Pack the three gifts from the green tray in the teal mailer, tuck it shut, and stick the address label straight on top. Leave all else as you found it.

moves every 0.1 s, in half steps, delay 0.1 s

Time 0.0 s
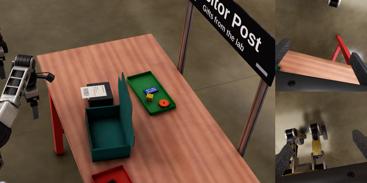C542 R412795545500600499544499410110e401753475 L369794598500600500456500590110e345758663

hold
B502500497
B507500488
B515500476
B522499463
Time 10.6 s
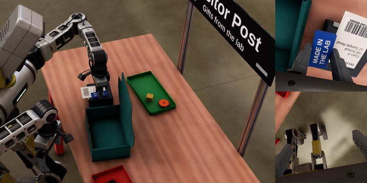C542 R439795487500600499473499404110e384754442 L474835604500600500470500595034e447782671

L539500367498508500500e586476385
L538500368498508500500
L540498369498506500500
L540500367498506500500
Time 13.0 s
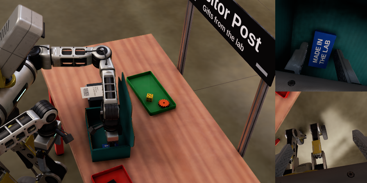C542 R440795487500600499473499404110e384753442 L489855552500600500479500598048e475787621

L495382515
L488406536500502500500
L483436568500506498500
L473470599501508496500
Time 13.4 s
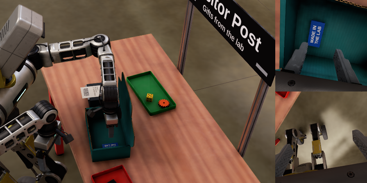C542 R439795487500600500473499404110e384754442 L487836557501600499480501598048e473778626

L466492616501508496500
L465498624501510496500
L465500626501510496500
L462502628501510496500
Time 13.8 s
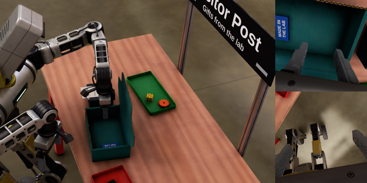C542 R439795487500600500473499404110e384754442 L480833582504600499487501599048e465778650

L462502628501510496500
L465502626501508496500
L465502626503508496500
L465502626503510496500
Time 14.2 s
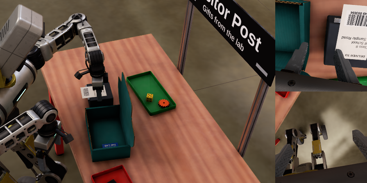C542 R439795487500600500473499404110e384754442 L472834612508600499495502600048e438785678

L474502619501510494500
L492504606501510494500e387536532
L531510572503510496500
L573514537503508496500
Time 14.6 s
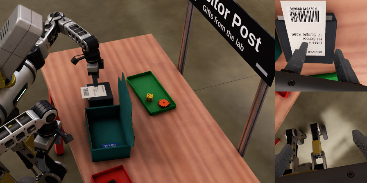C542 R439795487500600500473499404110e384754442 L469834632512599498501502600048e417791686

L606518510501508496500
L624522496501510494500
L632524489501510494500
L632522486501510494500e593480455
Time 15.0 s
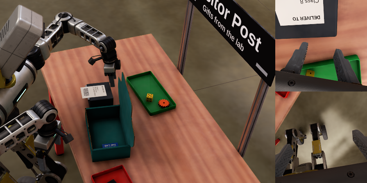C542 R439795487500600499473499404110e384754442 L495839634515599498509501600048e432788681

L632522486501510494500e590478448
L634520486501510492500
L634520486499508492500
L624520486499508494500
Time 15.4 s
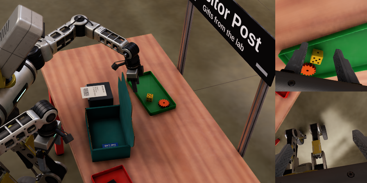C542 R439795487500600499473499404110e384754442 L519843631518598497516500599048e446785673

L579514491
L531506495501502496500
hold
hold
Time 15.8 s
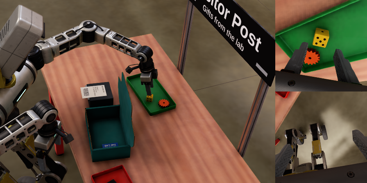C542 R439795487500600499473499404110e384754442 L533845630520598496519500598048e457785663

L505528497500502500503
L507554495500504500500
L507564495500504500500
L506554499
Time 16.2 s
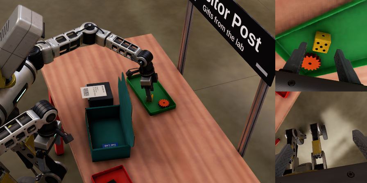C542 R439795487500600499473499404110e384754442 L534854629520598496521500598051e458788661

L502532498
hold
L500500500
L500500502500500500460
L500500500500500500460
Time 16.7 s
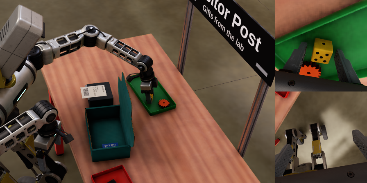C542 R439795487500600499473499404110e384754442 L534858629520598496521500598051e459790660

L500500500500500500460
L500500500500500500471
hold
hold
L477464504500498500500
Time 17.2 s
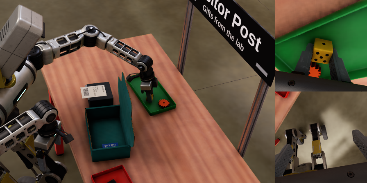C542 R439795487500600499473499404110e384754442 L534858629520598496521500598029e459790660

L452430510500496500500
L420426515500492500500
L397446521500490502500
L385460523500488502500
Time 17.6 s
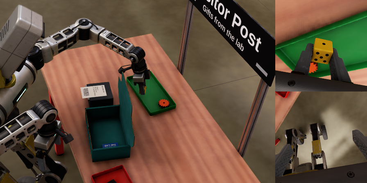C542 R439795487500600499473499404110e384754442 L522846632521598497517500599030e451787668

L378464524500488502500
L377464522500488502500
L382464517500488502500
L399470497500488500500
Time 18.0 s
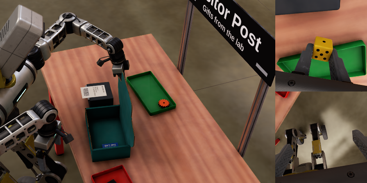C542 R439795487500600499473499404110e384754442 L497838637521598498508500600029e431788681

L421478473500488502500
L455486432500488502500
L485492398500488502500
Re502500500 L502498379500488502500e608466451
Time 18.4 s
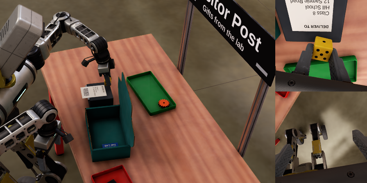C542 R439795487500600499473499404110e384754442 L483834627521598500499500600029e424789684

L507500371500488502500e616462434
L509500372500488500500e613460419
L508502369498488500500
L508500369498488498500
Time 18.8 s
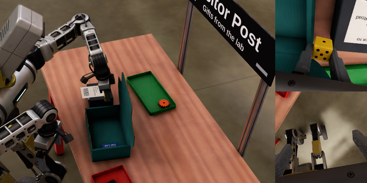C542 R439795487500600499473499404110e384754442 L484834601520598503490499600029e448781670

L508500369498488500500
L507500371498488500500
L506498379498488500500e554484383
L503500423e529488426
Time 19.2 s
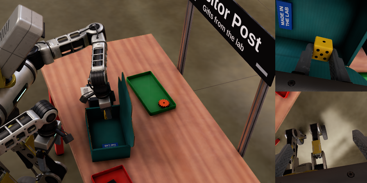C542 R439795487500600499473499404110e384754442 L486834573520598504481500598029e467777646

L503500472
hold
hold
hold
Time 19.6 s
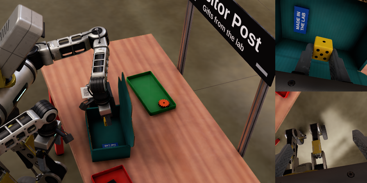C542 R439795487500600499473499404110e384754442 L486834567520598504479500598029e470775636

hold
L500542502
L500582500
L500596500
L500582500
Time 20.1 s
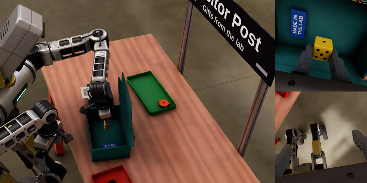C542 R439795487500600499473499404110e384754442 L486842567520598504479500598029e471780636

L500566500
L500550500500500500514
L500526500
hold
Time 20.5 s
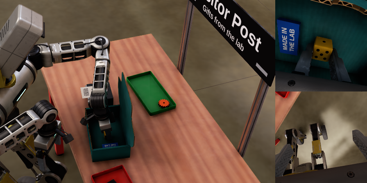C542 R439795487500600499473499404110e384754442 L486857567520598504479500598036e472787635

L500500500
hold
hold
L500448500
L499398504500498500500e492444511
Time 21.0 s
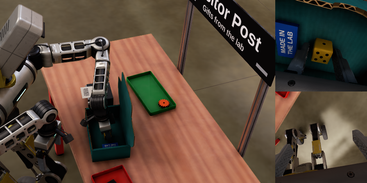C542 R440795487500600499473499404110e384754442 L486854567520598504479500598043e472786635

L495386517498492500500
L488408536496484501500
L479442567494470501500
L470472596492456501519
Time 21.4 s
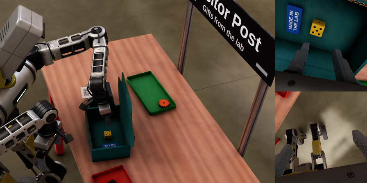C542 R439795487500600499473499404110e384754442 L484835574520598504467503595043e467777644

L465492614490446500500
L464498620488444502500
L461502621488444502500
L461502623489444502500
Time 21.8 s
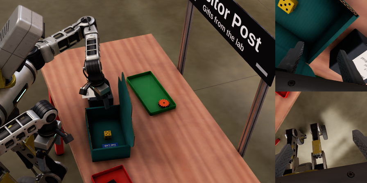C542 R439795487500600500473499404110e384754442 L476833599518598502433511574062e450781668

L461502623489442502500
L463500622488442500500
L472500617488444500500
L488500608489444502500
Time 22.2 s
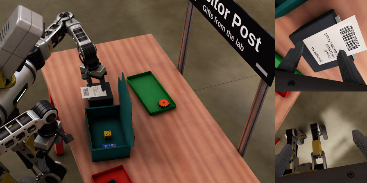C542 R439795487500600500473499404110e384754442 L469833625517599500409516539062e421790685

L524502585489444502500
L565502562489444502500
L598502543489442502500
L616500532488442500500
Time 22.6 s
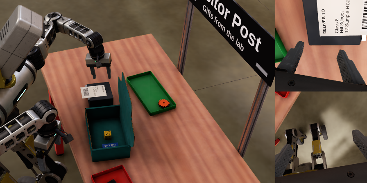C542 R439795487500600499473499404110e384754442 L480834639515599498401515497062e417791686

L625500527488444500500
L628502521488444500500
L625506507490444500500e586474460
L621512490490444498500e589474452
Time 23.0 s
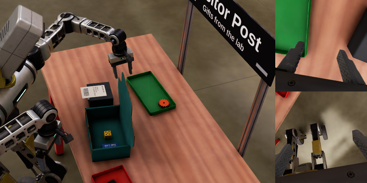C542 R439795487500600499473499404110e384754442 L506834644515599496411512456062e434787680

L617518467488444498500e591478442
L612528448488442498500
L612532438488442498500
L609534433488444498500
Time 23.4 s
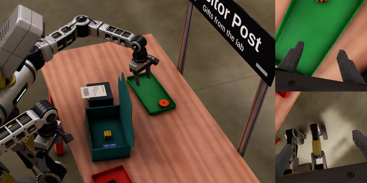C542 R439795487500600499473499404110e384754442 L527839637517598494433507426062e449784670

L604532434490448500500
L598530437490450500500
L568522455492464499500
L530510477
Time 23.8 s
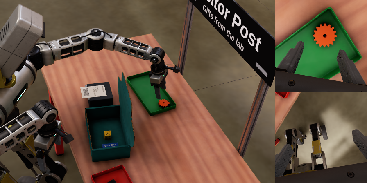C542 R439795487500600499473499404110e384754442 L548845624518598493465500406062e466786649

hold
hold
hold
hold
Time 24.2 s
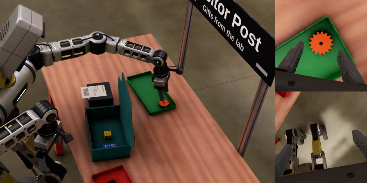C542 R439795487500600499473499404110e384754442 L550846623520598493468500405062e469787644

L500528498
L500554498
L502566498
L503554496
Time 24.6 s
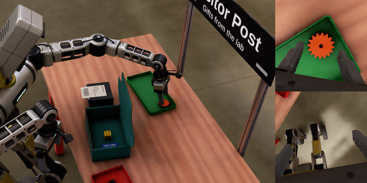C542 R439795487500600499473499404110e384754442 L550855623520598493468500405062e469791643

L502532498
hold
L500500500
L500500500500500500460
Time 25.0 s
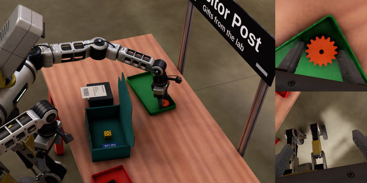C542 R439795487500600499473499404110e384754442 L550859623520598493468500405062e470793642

L500500500500500500460
L500500500500500500460
L500500500500500500490
L500500500500500500490
L500500500500500500490
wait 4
L483460505500504500500
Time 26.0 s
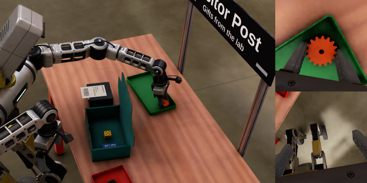C542 R439795487500600499473499404110e384754442 L550859623520598493468500405051e470793642

L462424512500508500500
L431420523500516500500e449450589
L408438527500522500500
L395450531500526502500
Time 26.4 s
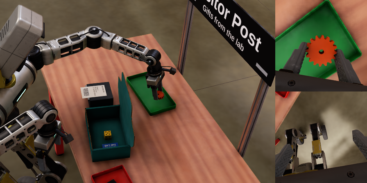C542 R439795487500600500473499404110e384754442 L537844627520598492458501409051e460785659

L391454533500528502500
L386460528500528502500
L384466517500528502500
L382478501500528502500
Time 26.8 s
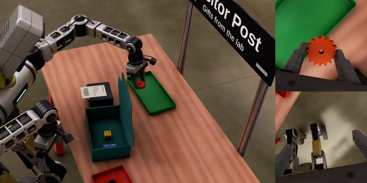C542 R439795487500600499473499404110e384754442 L514835632518598488441501419051e442785675

L378490488500528502500
L378496480500528502500
L377500473500528502500
L381500470500528502500
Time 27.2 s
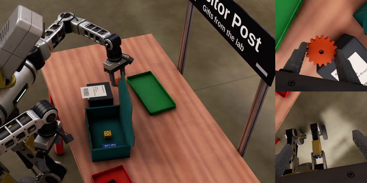C542 R439795487500600499473499404110e384754442 L488834628515598485426501433051e426789684

L390502465500528502500
L424502447500528502500
L460500426500528502500
L500500405500530502500
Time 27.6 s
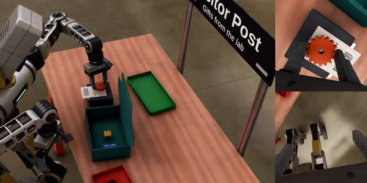C542 R439795487500600499473499404110e384754442 L471834617511598483414500449051e423789684

L524500391498528500500e612464448
L538500383498528500500e621458431
L542498383498526500500
L542500383500526500500
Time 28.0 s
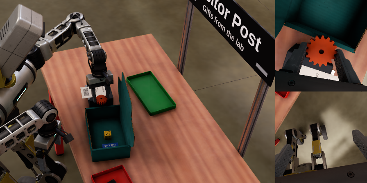C542 R439795487500600499473499404110e384754442 L478834594506598481405500468051e447782671

L541500389498526498500
L524500429498516498500
L508500475498506500500
L502498498
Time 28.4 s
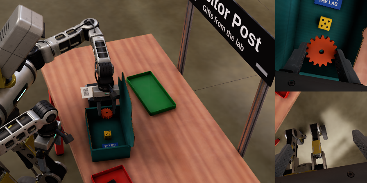C542 R440795487500600499473499404110e384754442 L483834578504598480402500479051e459780659

hold
L502506500
L502542502
L502580502
